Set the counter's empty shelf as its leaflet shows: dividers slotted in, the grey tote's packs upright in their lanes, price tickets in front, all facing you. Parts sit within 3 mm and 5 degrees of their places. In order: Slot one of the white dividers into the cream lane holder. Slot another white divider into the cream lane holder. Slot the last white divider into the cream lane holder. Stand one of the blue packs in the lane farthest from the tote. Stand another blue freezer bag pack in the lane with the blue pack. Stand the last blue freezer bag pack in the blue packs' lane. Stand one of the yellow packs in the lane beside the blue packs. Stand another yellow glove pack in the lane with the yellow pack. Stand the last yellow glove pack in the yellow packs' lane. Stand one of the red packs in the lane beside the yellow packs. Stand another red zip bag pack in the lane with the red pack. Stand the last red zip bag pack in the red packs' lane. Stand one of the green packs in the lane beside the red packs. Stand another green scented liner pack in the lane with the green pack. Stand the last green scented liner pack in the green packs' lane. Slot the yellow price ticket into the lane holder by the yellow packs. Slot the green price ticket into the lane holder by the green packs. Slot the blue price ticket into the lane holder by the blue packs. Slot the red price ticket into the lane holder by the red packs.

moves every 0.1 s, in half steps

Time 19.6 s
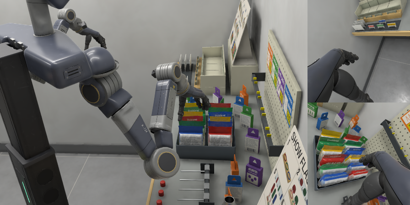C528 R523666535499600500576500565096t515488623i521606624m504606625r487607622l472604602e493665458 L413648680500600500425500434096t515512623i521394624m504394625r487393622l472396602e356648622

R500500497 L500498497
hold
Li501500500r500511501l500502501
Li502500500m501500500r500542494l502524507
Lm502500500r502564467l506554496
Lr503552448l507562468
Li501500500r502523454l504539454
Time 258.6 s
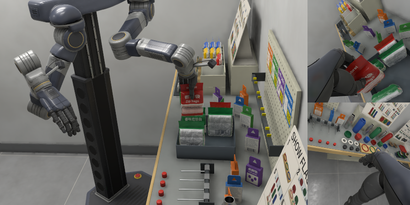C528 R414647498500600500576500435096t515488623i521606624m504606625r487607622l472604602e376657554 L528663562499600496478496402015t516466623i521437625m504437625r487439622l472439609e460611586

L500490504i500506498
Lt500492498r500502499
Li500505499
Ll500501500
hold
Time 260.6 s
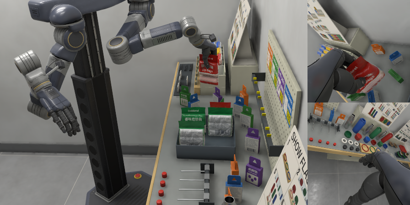C528 R414647498500600500576500435096t515488623i521606624m504606625r487607622l472604602e376657554 L554653617499600501426500433009t516464624i521440625m504440625r487443622l472443609e458617588

L543488596502532496500
L539488597502532496500r500502499
L535488599502532498500i499506498
L532490601502532498500
L526492602502532496500
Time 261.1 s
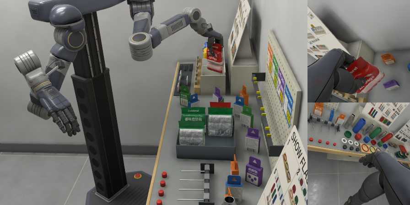C528 R414647498500600500576500435096t515488623i521606624m504606625r487607622l472604602e376657554 L564650644502600502409503458008t516464624i521440625m504440625r487444622l472443609e483614584

L518492605502532496500
L512494605502532498500
L508494606502534498500e659500567
L502496608500534496500e658498594
L498496609500532496500e643498615
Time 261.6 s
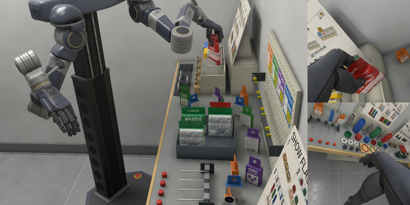C528 R415647498500600500576500435096t515488623i521606624m504606625r487607622l472604602e376657555 L568649669505600502401505485008t516464624i520440625m504441625r487444622l472443609e526615600

L494498609502532498500e621500631
L492498607500530498500e600496639
L492502605500530498500e579476639
L495514601500530498500e561456631
L499530595500526498500e541450619
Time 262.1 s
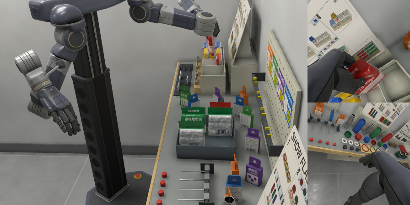C528 R415647498500600500576500435096t515488623i521606624m504606625r487607622l472604602e376657554 L567650699507600500402507516008t516463624i520440625m504441625r487444622l472443609e552610638

L504544582500522498500e523472598
L508554566502518498500e507506578
L506556542502512498500e499524550
L504552520500506498500
L503534506
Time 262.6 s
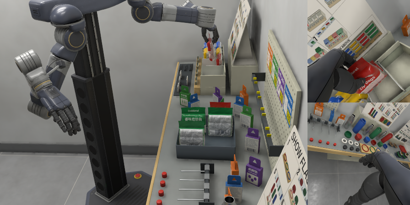C528 R415647498500600500576500435096t515488623i521606624m504606625r487607622l472604602e376657554 L569664716509600498406509533008t516463624i520440625m504441625r487444622l472443609e554610657

L498512502502500498500
hold
hold
hold
hold
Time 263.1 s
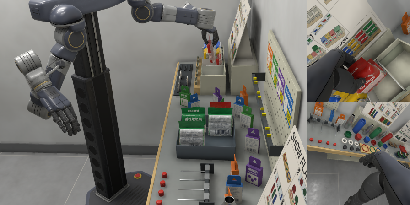C528 R415647498500600500576500435096t515488623i521606624m504606625r487607622l472604602e376657554 L569667717510600499406510533008t516463624i520440625m504441625r487444622l472443609e554612657

hold
L498496498
hold
hold
hold
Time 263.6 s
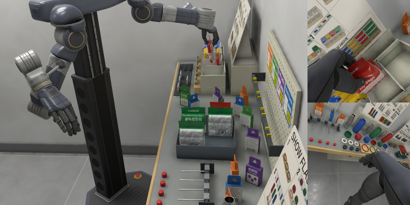C528 R415647498500600500576500435096t515488623i521606624m504606625r487607622l472604602e376657554 L569667716510600499406509533008t516463624i520440625m504441625r487444622l472443609e554612657

hold
hold
hold
hold
hold
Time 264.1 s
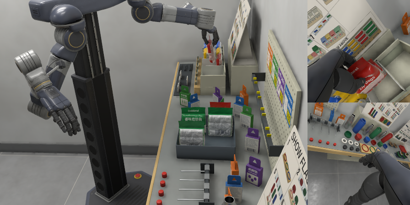C528 R415647498500600500576500435096t515488623i521606624m504606625r487607622l472604602e376657554 L569667716510600499406509533008t516463624i520440625m504441625r487444622l472443609e554612657

hold
L496520500
L496544500
L498554502e494520505
L500556502498500500500
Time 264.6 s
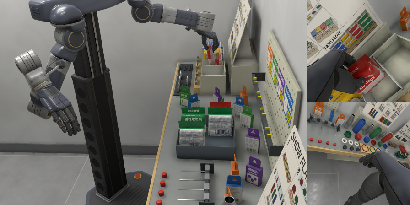C528 R415647498500600500576500435096t515488623i521606624m504606625r487607622l472604602e376657554 L569676716510600498406510533008t516463624i520440625m504441625r487444622l472443609e553615657

L500554500
L498550500
L498540500
L498530500i500505499
L500514500499494494500t500495498i500503499m500501499r500499500l500498500e500500502
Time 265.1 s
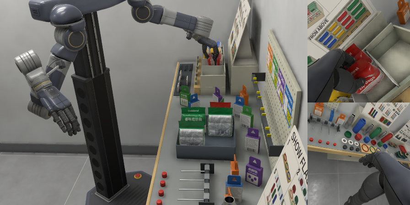C528 R415647498500600500576500435096t515488623i521606624m504606625r487607622l472604602e376657554 L570688716510599498406510533008t516463624i520440625m504441625r487444622l472443609e551622658

L498502500497490490500t500502500i500499500m500498500r500494500l500493500e502492504
L498498502497488486500t499510500i500493500m500492500r501492500l500489500
L498500502497488486500t499506500i501496500m500496500r501492500l500492500
L498500500497492490500t500512500i501490500m500490500r500490500l500491500
L498496500t500507500i500494500m500494500l500493500
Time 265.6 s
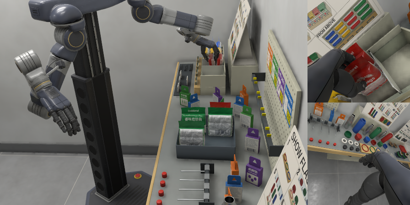C528 R415647498500600500576500435096t515488623i521606624m504606625r487607622l472604602e376657554 L570688716521598496405521523028t515475624i521432625m504432625r488432622l472431609e551621659

L498480500500498500500
L498464500500498504500
L500454500501500508500e509474489
L500450500501500510500e509472487
L504446500502500516500e508470481
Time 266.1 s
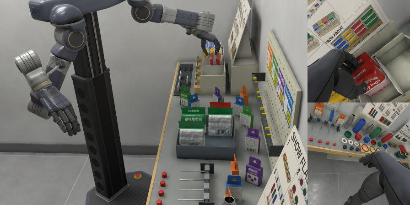C528 R415647498500600500576500435096t515488623i521606624m504606625r487607622l472604602e376657554 L570677716514599498404514522033t515478624i521429625m504429625r487429622l472427609e553616657

L508444499504500522500e508468475
L508454499504500520500
L504466500501500514500
L502482500501500508500
hold
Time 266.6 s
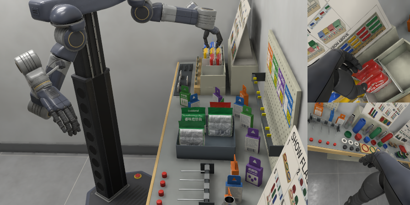C528 R415647498500600500576500435096t515488623i521606624m504606625r487607622l472604602e376657554 L572668716500600500403500523033t515478624i521429625m504429625r487429622l472427609e554610652

L498500502
hold
hold
hold
hold
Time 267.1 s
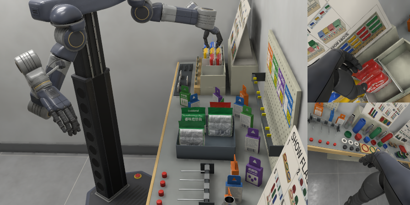C528 R415647498500600500576500435096t515488623i521606624m504606625r487607622l472604602e376657554 L572668716500600500403500523033t515478624i521429625m504429625r487429622l472427609e554610652

L498500474500510500500
L499500444500520500500i500499500m500499500
L498502420500528500500t500496500i500501500m500500501
L497502404500534502500t500499500m500501500r500501500l500501500e486506433
L498502398500536502500t500497500m500501500e481502425
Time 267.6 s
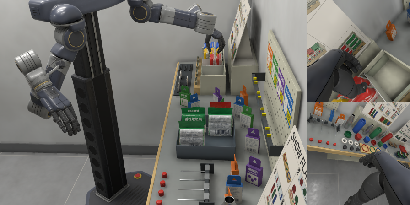C528 R415647498500600500576500435096t515488623i521606624m504606625r487607622l472604602e376657554 L572669699500600500409499542031t515476624i521430625m504429625r487429622l472427609e552612640

L498502398500536500500t500500501m500502500e477502424
L498502398500536502500t500497500i500501500m500501500e471502424
L498502398498536502500t500501500
L498504398498536500500
L498504398500536500500t500501500i500499500r500501500l501501500
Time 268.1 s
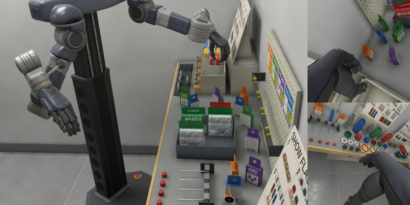C528 R415647498500600500576500435096t515488623i521606624m504606625r487607622l472604602e376657554 L572670667499600501432498573030t515476624i521431625m504431625r487430622l472428609e543614618

L499502400500534502500i500501500m500501500e453494432
L499502400500534502500i500499500m500499500
L498502398500536500500t500496499i500502500m500501500
L499502400500536500500t500499500l500501500
L501502400500536500500t500497500i500501500e449494455
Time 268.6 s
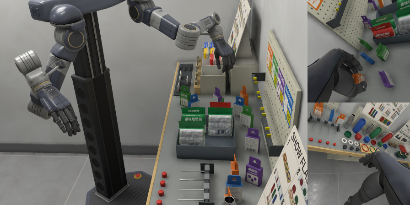C528 R415647498500600500576500435096t515488623i521606624m504606625r487607622l472604602e376657554 L572671638499600503461497592027t515473624i521432625m504431625r487431622l473429609e528614601

L501504400500536500500t500501500i500501500m500501500r500501500e452490460
L499502400500536500500t500498500i500501500e453494466
L499502400500536500500t500501500i500499500m500499500l500501500e455494470
L499502400500536500500t500497500i500501500m500501500
L499502400500534500500t500502500i500499500m500499500r500501500
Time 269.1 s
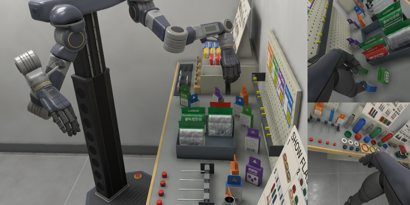C528 R415647498500600500576500435096t515488623i521606624m504606625r487607622l472604602e376657554 L571672609500600504495496600025t515472624i521432625m504432625r487432622l473430609e515612592

L499502400500534500500t500497500i500502500m500501500
L499502404500534500500t500493498i500504499m500502499e481494490
L501502422500528500500t501490498i500505499m500503499e489490493
L499500446500520500500t500503501i500499501m500501501
L500500474498510498500i500497501
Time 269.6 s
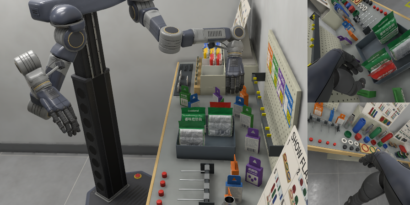C528 R414647497500600500576500435096t515488623i521606624m504606625r487607622l472604602e376657554 L571673587500600506521494598019t515468623i521435625m504434625r487433622l473430609e509611589

Lm500499501
hold
L498500504500500500500
L496500504
L488506505492506503500
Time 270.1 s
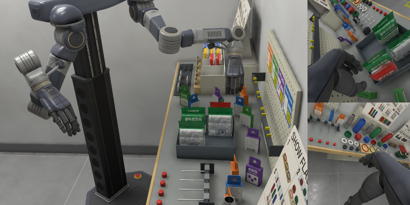C528 R414647498500600500576500435096t515488623i521606624m504606625r487607622l472604602e376657554 L571673587501600504522496597025t515473625i521433625m504433626r487433622l473430609e509611589

L477514508484512503500
L465522511478516506500
L459530512475518508500
L465542511477516508500
L475552508484512505500e513526515
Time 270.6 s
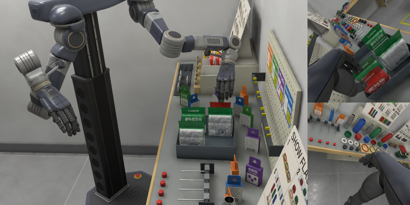C528 R414647498500600500576500435096t515488623i521606624m504606625r487607622l472604602e376657554 L561682588494599485536517592025t515473625i521433625m504433626r487433622l473430609e511617591

L486560505492506503500e511526515
L496562504e507530515
L498554504e507524513
L500544502e507522513
L500540502e505520512
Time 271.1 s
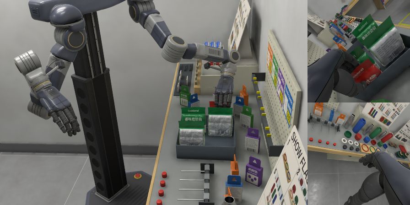C528 R415647498500600500576500435096t515488623i521606624m504606625r487607622l472604602e376657554 L560696588493598482537519591025t515473625i521433625m504433626r487433622l473430609e513624595

L498536504500500500500
L498522504
Li501502500
hold
Lt500494500i500506500m500505500r500504500l500504500
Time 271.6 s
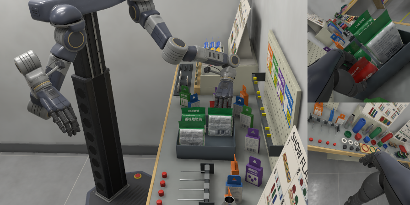C528 R414647497500600500576500435096t515488623i521606624m504606625r487607622l472604602e376657554 L560701588493598482537519591027t515474625i521431626m504432626r487433622l473430609e513626596

Li500507500m500506500r500505500l500505500
Lt500494500i500507500r500505500l500505500
Lt500494499i500509499m500507499r500506500l500505500
Lt500496499i500505499m500503499r500507500l500507500
Lt500491498i499507498m500504499r500507500l500506500
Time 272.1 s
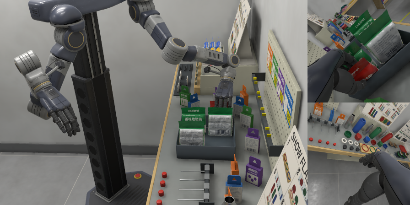C528 R414647497500600500576500435096t515488623i521606624m504606625r487607622l472604602e376657554 L560701588493598482537519591017t515469625i521437626m504437626r487440622l473438609e513626596

L500500504t501487496i499509497m500504498l500505500
Lt501486496m500505498
L500498504
L500490504506500497500m500503499
L500478504512500495500
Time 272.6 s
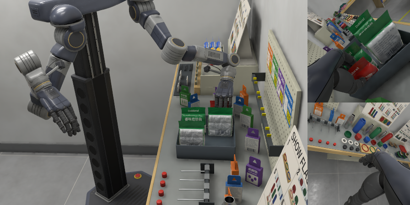C528 R415647498500600500576500435096t515488623i521606624m504606625r487607622l472604602e376657554 L560700588493599484537517591010t516464624i521438626m504439625r487443623l472443609e513626596

L500472502516500495500i500508498
L500468502516500495500m500503499
L500454504514500495500
L498436504510500495500t500490497m500503499r500503499e482468480
L498422502510500495500i500507498e484462479
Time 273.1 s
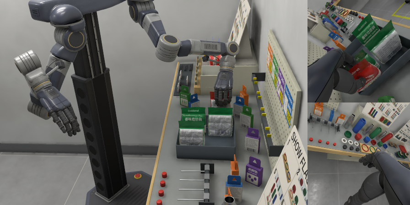C528 R415647498500600500576500435096t515488623i521606624m504606625r487607622l472604602e376657554 L560686589499600498538502593009t516464624i521440626m504440625r487444622l473443609e506620591

L500412500510500497500l500501500e484462481
L498404500508500497500m500503499e486452481
L498404500508500497500i499507498e492430481
L500422500508500499500e501424486
L500444502506500499500e501438492
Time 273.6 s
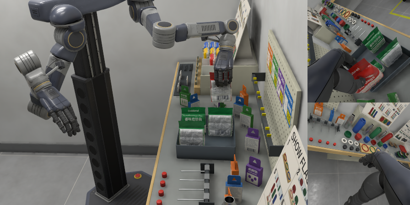C528 R414647498500600500576500435096t515488623i521606624m504606625r487607622l472604602e376657554 L560663589502600506537494593008t516464624i521440626m504441625r487444622l472444609e503604585

L498470504i500507498
hold
hold
L500500502t500489497
hold
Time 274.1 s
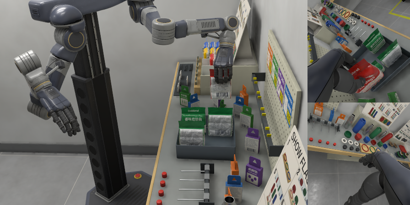C528 R415647498500600500576500435096t515488623i521606624m504606625r487607622l472604602e376657554 L560661589502600506537493592008t516464624i521440626m504441625r487444622l472444609e503600585

hold
L500500504t500491497r501502499l500501500
hold
Lt500493497
Lt500493498i499506499
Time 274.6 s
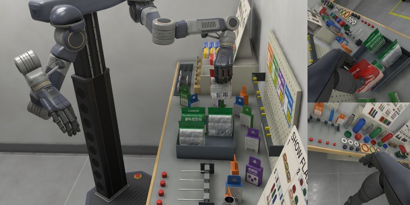C528 R414647498500600500576500435096t515488623i521606624m504606625r487607622l472604602e376657554 L561661589502600506537493592008t515464624i521441626m504441625r488445622l472445609e503601585

hold
Lt500491498i500506498
Lr500503500
L500498504t500492498m500502500l500501500
Lt500494498i500504499m500501500
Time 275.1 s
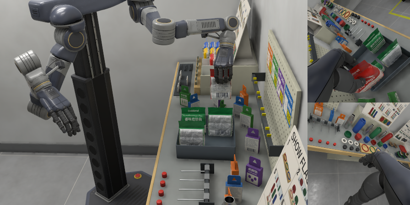C528 R414647498500600500576500435096t515488623i521606624m504606625r487607622l472604602e376657554 L561661589502600506537493592008t515465625i521441626m504442625r487445623l472445610e503601585

L501496514500496500500t500495499e506490501
L503494536498488500500t500496499e512478503
L508490560498478500500i499504499e525458506
L512486581498470500500t500495499e538450515
L513484591498466500500t500495499e540470516
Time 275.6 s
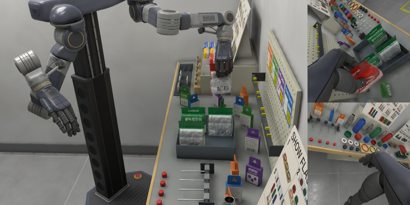C528 R414647498500600500576500435096t515488623i521606624m504606625r487607622l472604602e376657555 L563659603501600505519495598011t515467625i521441626m504442625r487446623l472446609e509592587

L513484593500464500500t500496499i500503499e544474522
L513484593500464500500e549462528
L513484593500464500500e549470530
L511484593500464500500e549488532
L509484594498464500500e554480541
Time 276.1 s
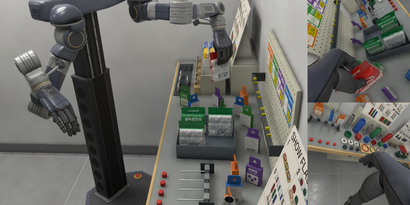C528 R415647498500600500576500435096t515488623i521606624m504606625r487607622l472604602e376657555 L566654629499600504484496599012t516468625i521441626m504442625r487446623l472446609e522586594

L507486594498464500500e552466545
L505488594500464500500e549474546
L501488594500466500500e549490550
L497488595500466500500e547496552
L493490595500464500500e545498554
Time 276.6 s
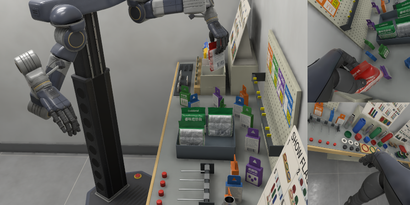C528 R415647498500600500576500435096t515488623i521606624m504606625r487607622l472604602e376657554 L567651655498600502451497587011t516468625i521441626m504442625r487446623l472446609e537580609

L491490595500464498500e544500558
L489492595500464498500e542504564
L485494596500464500500e538502567
L481494596500464500500e535500571
L481494596500464498500e531500573
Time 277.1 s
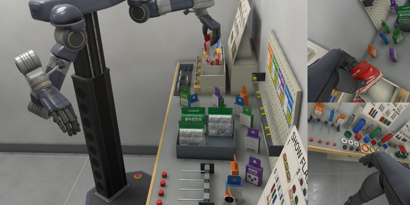C528 R415647498500600500576500435096t515488623i521606624m504606625r487607622l472604602e376657554 L563650682498600501424498565011t516468625i521441626m504442625r487446623l472446609e548580628

L481496596500464498500e527502576
L481496596500466500500e521502578
L483506594500468500500e517506577
L490524589500468500500
L500542580502472498500
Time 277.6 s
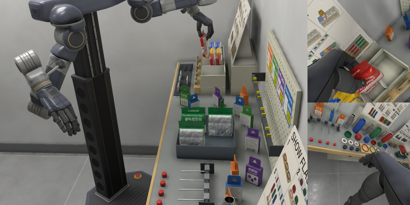C528 R415647498500600500576500435096t515488623i521606624m504606625r487607622l472604602e376657554 L560653708499600500407499537011t516468625i521441626m504442625r487446623l472446609e554583650

L506554568502480498500
L509556547500486500500e504530542
L508554525502492498500e502526522
L505540508e501520510
L500516500
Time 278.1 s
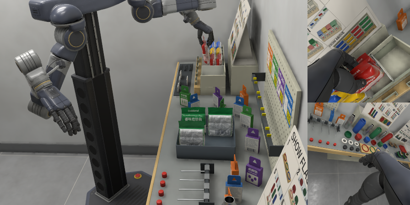C528 R415647498500600500576500435096t515488623i521606624m504606625r487607622l472604602e376657554 L562667716500600500404500528011t516468625i521441626m504442625r487446623l472446609e556591660

L498500500
hold
hold
hold
hold
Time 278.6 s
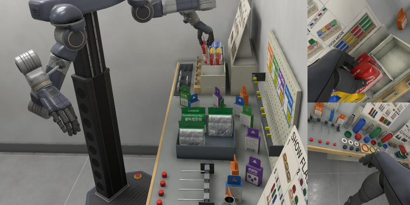C528 R415647498500600500576500435096t515488623i521606624m504606625r487607622l472604602e376657555 L562667716500600500404500529011t516468625i521441626m504442625r487446623l472446609e556591660

L498498498
hold
hold
hold
hold
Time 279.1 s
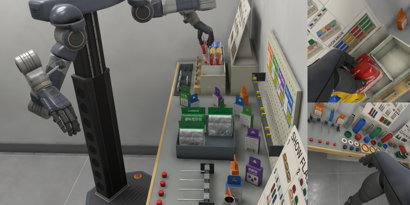C528 R415647498500600500576500435096t515488623i521606624m504606625r487607622l472604602e376657555 L562667716500600500404500529011t516468625i521441626m504442625r487446623l472446609e556591659

L498520502498502502500
L500542504498504502500
L500552504500506502500
L500556504500506504500e499532510
L500554502e499526508
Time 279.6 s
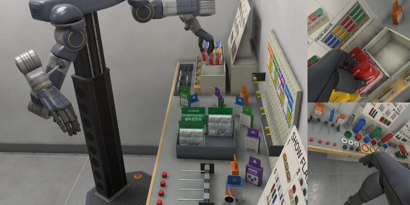C528 R415647498500600500576500435096t515488623i521606624m504606625r487607622l472604602e376657554 L563680717497600499406497533011t516468625i521441626m504442625r487446623l472446609e555598662

L496548502e499526506
L496538500e497524508
L496528500e498514504
L494516503499496494500t500497499i500501499m500499500r500499499l500497500
L492504503497490488500t499499499i500499499m500498500r500495499l500494500
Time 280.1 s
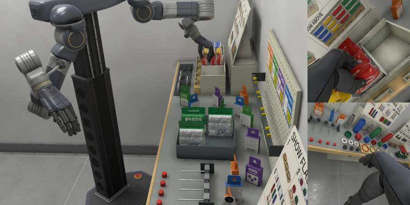C528 R415647498500600500576500435096t515488623i521606624m504606625r487607622l472604602e376657554 L562688717500600499405500530012t515468625i521440626m504441625r487445622l472444609e555603665

L490498501497488486500t499506499i500492499m500491500r500487500l501490500
L490498501497488486500t500501499i500497500m500496500r500493499l500492500
L494498501497492490500t500509499i500490500m500489500r501491499l500491500
L496496502500496496500t500507500i500494500m500493500r500493500l500491500
L496478500500498500500t500506500r500493500l500492500
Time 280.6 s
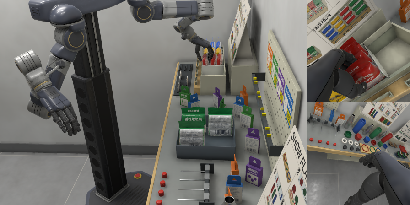C528 R415647498500600500576500435096t515488623i521606624m504606625r487607622l472604602e376657554 L561688717508600497403509523030t515475624i521431625m504430625r488432621l473432610e555603667

L498456500m500499500
L500440500500500504500e504462484
L502432500503500508500e506454475
L506434499503500510500e503456470
L506444499503500510500
